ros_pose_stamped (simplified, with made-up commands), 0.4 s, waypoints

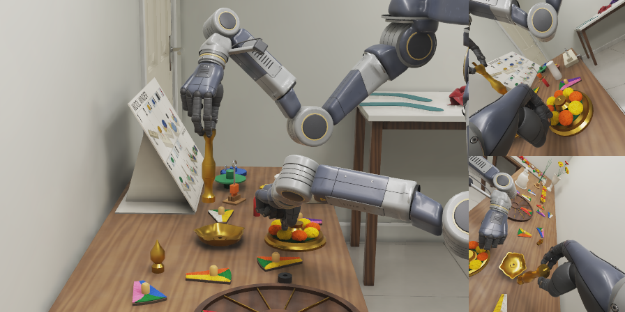R 559 -102 1011, 1 0 -100, 47 88 0, 22, tips 15 27 124, 24 65 125, 6 64 125, -10 43 56, -22 41 51. L 417 18 827, -6 -35 -94, -11 93 -34, 0, tips 21 -44 81, 17 -48 125, 6 -44 74, -10 -40 66, -22 -39 60. Base. Camera 716 1360 1330, -14 -96 -25, -99 14 0
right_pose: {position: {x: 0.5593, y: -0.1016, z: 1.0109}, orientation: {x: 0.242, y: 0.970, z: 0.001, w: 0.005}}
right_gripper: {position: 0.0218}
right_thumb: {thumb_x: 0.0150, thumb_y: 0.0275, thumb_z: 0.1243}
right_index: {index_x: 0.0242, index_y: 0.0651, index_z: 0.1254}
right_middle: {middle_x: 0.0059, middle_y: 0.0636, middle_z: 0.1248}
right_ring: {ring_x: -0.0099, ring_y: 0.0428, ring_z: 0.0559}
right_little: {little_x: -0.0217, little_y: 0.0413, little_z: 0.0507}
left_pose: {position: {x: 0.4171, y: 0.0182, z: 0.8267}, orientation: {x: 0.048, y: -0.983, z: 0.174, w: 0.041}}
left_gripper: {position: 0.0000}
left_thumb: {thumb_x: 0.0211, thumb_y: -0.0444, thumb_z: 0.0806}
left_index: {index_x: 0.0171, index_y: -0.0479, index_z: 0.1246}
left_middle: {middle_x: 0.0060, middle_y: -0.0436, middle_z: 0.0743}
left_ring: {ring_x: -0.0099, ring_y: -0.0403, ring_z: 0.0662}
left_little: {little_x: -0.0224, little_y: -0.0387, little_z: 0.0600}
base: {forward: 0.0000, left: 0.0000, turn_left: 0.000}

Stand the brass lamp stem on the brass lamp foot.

right_pose: {position: {x: 0.4821, y: -0.0667, z: 1.0277}, orientation: {x: 0.121, y: 0.993, z: 0.000, w: 0.000}}
right_gripper: {position: 0.0074}
right_thumb: {thumb_x: 0.0180, thumb_y: 0.0515, thumb_z: 0.1163}
right_index: {index_x: 0.0219, index_y: 0.0513, index_z: 0.1206}
right_middle: {middle_x: 0.0057, middle_y: 0.0538, middle_z: 0.1208}
right_ring: {ring_x: -0.0103, ring_y: 0.0424, ring_z: 0.0559}
right_little: {little_x: -0.0212, little_y: 0.0411, little_z: 0.0510}
left_pose: {position: {x: 0.4189, y: 0.0209, z: 0.8169}, orientation: {x: 0.049, y: -0.984, z: 0.165, w: 0.040}}
left_thumb: {thumb_x: 0.0213, thumb_y: -0.0442, thumb_z: 0.0805}
left_index: {index_x: 0.0198, index_y: -0.0348, index_z: 0.1183}
left_middle: {middle_x: 0.0060, middle_y: -0.0436, middle_z: 0.0742}
left_ring: {ring_x: -0.0104, ring_y: -0.0400, ring_z: 0.0669}
left_little: {little_x: -0.0226, little_y: -0.0381, little_z: 0.0604}
base: {forward: -0.0001, left: 0.0000, turn_left: 0.000}
